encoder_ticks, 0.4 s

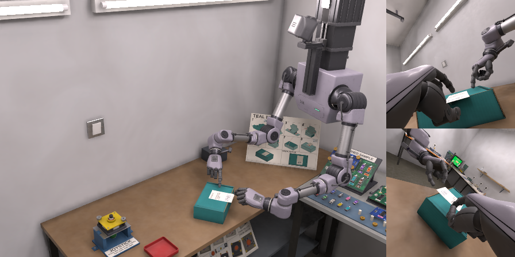R joints 23 -10 80 34 -79 -62, 564 -60 72, 9 19 -98, 42 88 21, 0, tips 32 78 95, 26 110 122, 5 40 64, -11 38 59, -27 36 54. L joints 6 11 81 106 -48 -77, 540 124 81, 42 -72 -55, -58 25 -77, 19, tips 16 -22 124, 23 -70 124, 5 -44 73, -11 -40 65, -27 -38 59. Torso joints 602. Base. Camera 1342 1454 1119, -35 -84 -40, -93 38 2
2306,1935,2959,2432,1146,1343,0,32,78,95,26,110,122,5,40,64,-11,38,59,-27,36,54,2112,2176,2973,3249,1499,1172,19,16,-22,124,23,-70,124,5,-44,73,-11,-40,65,-27,-38,59,602,0,0,2048

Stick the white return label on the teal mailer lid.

2307,1939,2930,2439,1170,1326,0,32,78,95,27,109,122,5,40,64,-12,37,60,-27,36,54,2113,2177,2966,3258,1493,1159,2,16,-30,123,22,-63,124,5,-43,73,-11,-40,65,-27,-38,58,602,0,0,2048
